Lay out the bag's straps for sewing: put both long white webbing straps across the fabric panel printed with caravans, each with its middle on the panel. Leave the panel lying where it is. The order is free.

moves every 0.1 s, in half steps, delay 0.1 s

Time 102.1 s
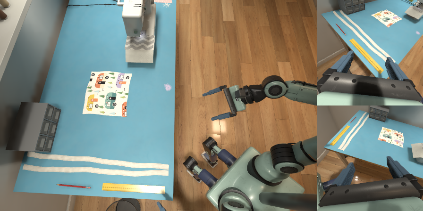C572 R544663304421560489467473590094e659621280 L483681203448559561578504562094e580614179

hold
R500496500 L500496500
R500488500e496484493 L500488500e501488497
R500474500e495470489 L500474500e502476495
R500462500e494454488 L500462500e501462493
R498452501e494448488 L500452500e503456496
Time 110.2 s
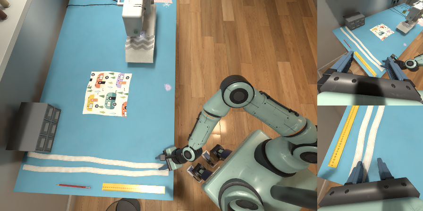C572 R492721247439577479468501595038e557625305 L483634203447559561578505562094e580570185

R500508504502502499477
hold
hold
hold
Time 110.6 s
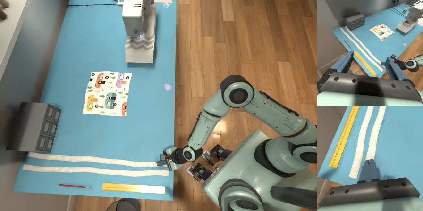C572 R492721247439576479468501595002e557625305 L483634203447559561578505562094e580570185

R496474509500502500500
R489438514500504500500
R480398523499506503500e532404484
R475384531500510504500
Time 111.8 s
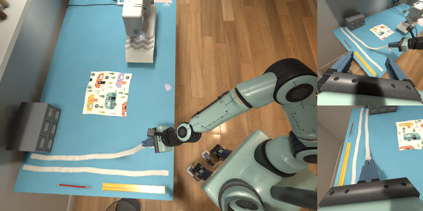C572 R476674271428570493490500600002e575589295 L483634203447559561578505562094e580570185

R446414592499520512500
R446414592500520513500
R445414595500520513500
R447420599502520513500
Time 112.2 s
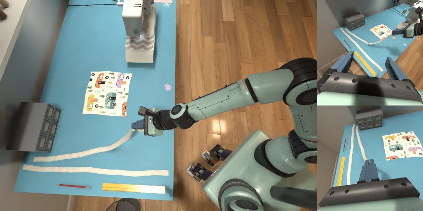C572 R466659288423564502502500600002e577587295 L483634203447559561578505562094e580570185

R449426604500520513500
R452436609500522513500
R457448618501522515500
R459462624504522516500
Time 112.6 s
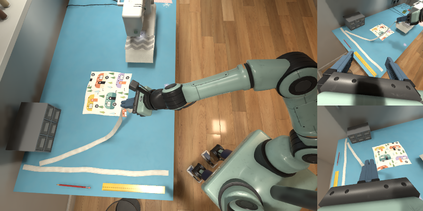C572 R457647307419558512515500599002e577592302 L483634203447559561578505562094e580570185

R463472631505524515500
R464476633504524516500
R467478633505524518500
R471482633505524518500
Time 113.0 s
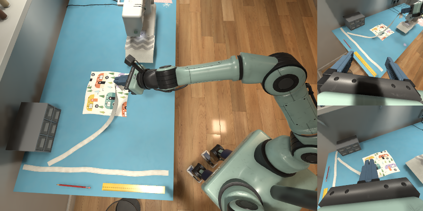C572 R451642330417549525529500596002e573599306 L483634203447559561578505562094e580570185

R476488635506524517500
R484494636508524516500
R489502638508522516500
R493504633508522516500
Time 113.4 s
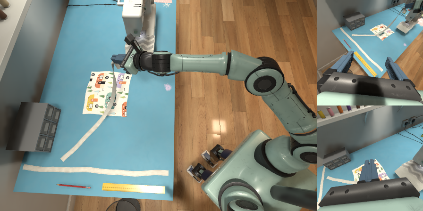C572 R447641354417540539542500591002e567609309 L483634203447559561578505562094e580570185

R497506623507520514500
R499506601506518512500
R501506564505512509500
R500504531
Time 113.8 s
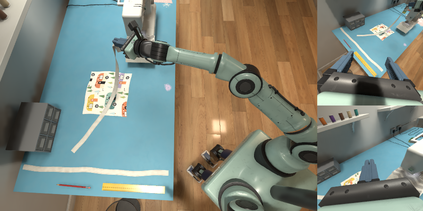C572 R447642373419532549552500585002e563623312 L483634203447559561578505562094e580570185

hold
R500498500
hold
hold
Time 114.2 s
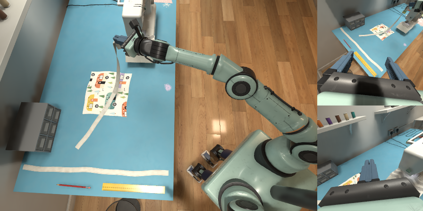C572 R447642374419531550553500585002e562624312 L483634203447559561578505562094e580570185

hold
hold
hold
hold
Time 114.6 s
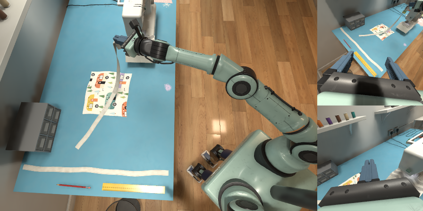C572 R447642374419531550552500585002e562624312 L483634203447559561578505562094e580570185

hold
hold
hold
hold
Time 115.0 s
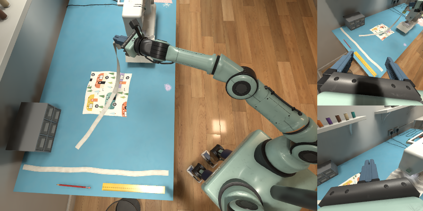C572 R447642374419531550552500585002e562624312 L483634203447559561578505562094e580570185

hold
hold
hold
hold
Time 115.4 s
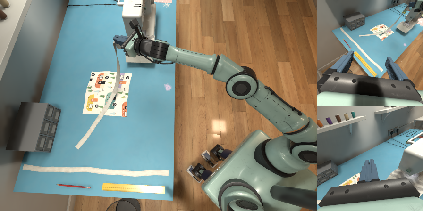C572 R447642374419531550552500585002e562624312 L483634203447559561578505562094e580570185

hold
hold
R517532503497496495500
R538566508495494489500
R561598514493492486500e542460530
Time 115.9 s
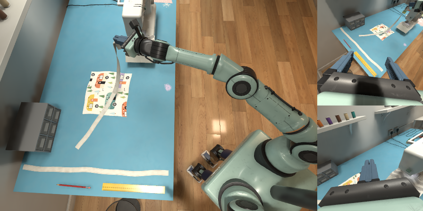C572 R449645374419533549552500586002e565622314 L483634203448559561578505562094e580570185

R570612514491490482500e542468530
R573618512490488480500e542484535
R573620512490488480500e546504546
R573620515491488482500e551526557
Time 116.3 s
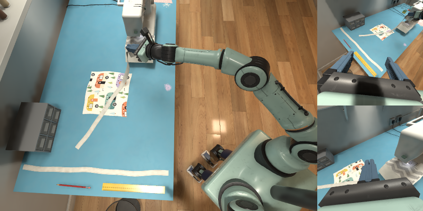C572 R460664377420543542546499589002e572618320 L483634203447559561578505562094e580570185

R571620516493488481500e558548567
R569616521493488481500
R568614528491490482500
R569612535491490482500
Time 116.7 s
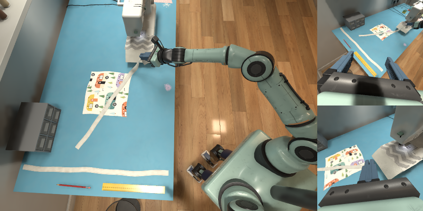C572 R473686380423554534540499592002e583629332 L483634203448559561578505562094e580570185

R568612537491490482500
R565606535492488484500
R556598532493490486500
R547584526495492491500
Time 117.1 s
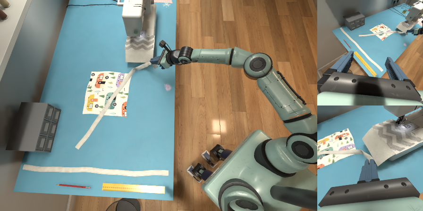C572 R485705386428564526534500594002e591647338 L483634203448559561578505562094e580570185

R536570522498496492500
R527556518
R521546514
R512528510
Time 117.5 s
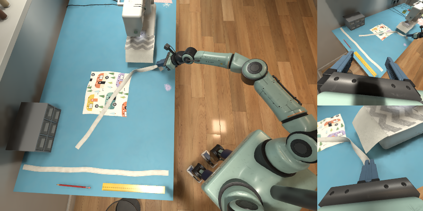C572 R491718390430568523531500595002e593656338 L483634203447559561578505562094e580570185

R506514504
hold
hold
hold
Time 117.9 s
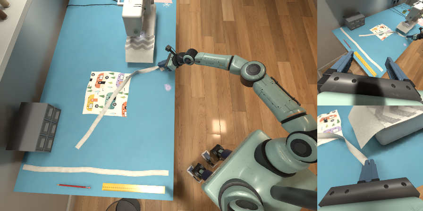C572 R493720391430568523531500595002e593657338 L483634203447559561578505562094e580570185

R500500500500498500540
R500500500500498500540
R500500500500500500540
hold
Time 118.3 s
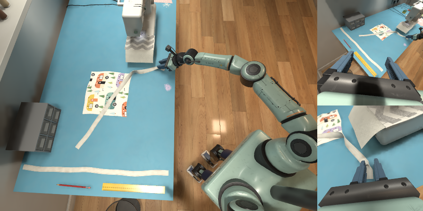C572 R493720391430568523531500595049e593657338 L483634203447559561578505562094e580570185

hold
hold
R500494500
R507466492500498500500
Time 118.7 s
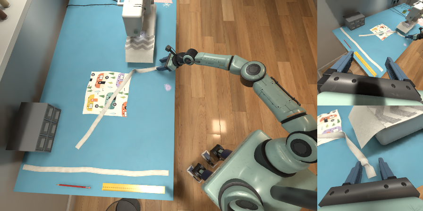C572 R492720391430568523531500595049e593657338 L483634203447559561578505562094e580570185

R513434478
R517420444499494498500
R512428409498492496500
R507452380497488495500e509368491
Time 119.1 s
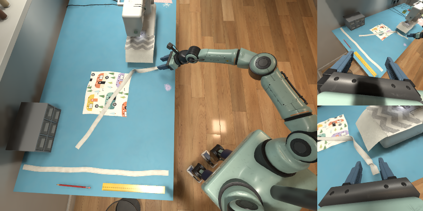C572 R495708383430568521528500596049e600641341 L483634203447559561578505562094e580570185

R502468371497488495500e484368472
R502484385498490496500e469388462
R502492407498492496500e460410457
R501498421498492496500e443416441
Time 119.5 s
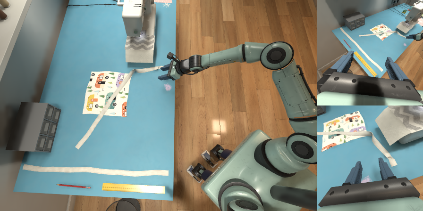C572 R495704363430570516522500597049e595620336 L483634203448559561578505562094e580570185

R499496422498492496500e425414422
R499496404498490496500e416412404
R500494386498490496500e424422397
R503492373501490497500e438434399
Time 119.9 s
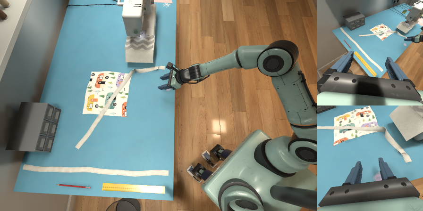C572 R495703346431571511516501599049e582605320 L483634203447559561578505562094e580570185

R503492369501490497500e450446404
R501498365500488496500e456456408
R500498363500486496500e459462411
R500500363500486496500e464468411
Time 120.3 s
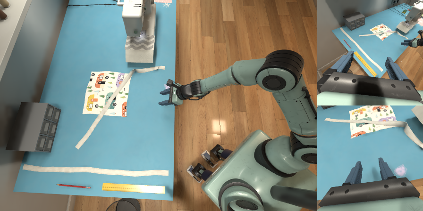C572 R495702322431572506509500600049e573596303 L483634203447559561578505562094e580570185

R500502363500488496500e467474409
R499504361500488496500
R501504360500486496500e471484398
R501506360500486496500e472488382
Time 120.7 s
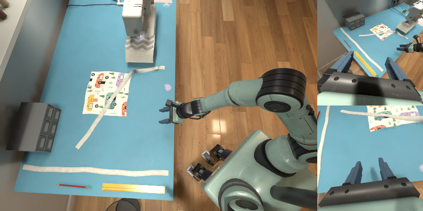C572 R495702297433574501501500600049e567592286 L483634203447559561578505562094e580570185

R500506363500486496500e474494368
R499510361501488497500e480502362
R500508363501488497500e489508358
R500512363499488498500e499514352
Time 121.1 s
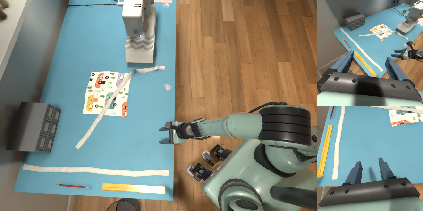C572 R495704273434575496494500600049e564592262 L483634203447559561578505562094e580570185

R500512363499488498500e509522350
R501518365501490497500e516530358
R501522369501492497500e524536365
R500526388501494497500e523540385
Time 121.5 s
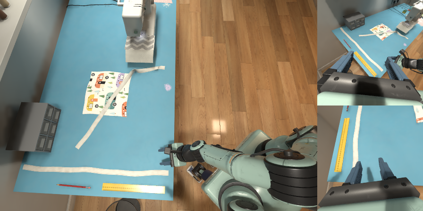C572 R495706249436576492487500599049e566596237 L483633203447559561578505562094e580570185

R500528411e518536419
R500520446e509522460
R501510475
hold
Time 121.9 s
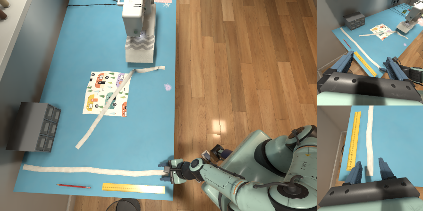C572 R495710237437577491486500599049e568601226 L483634203447559561578505562094e580570185

hold
hold
R494522496500500500494
R487544493
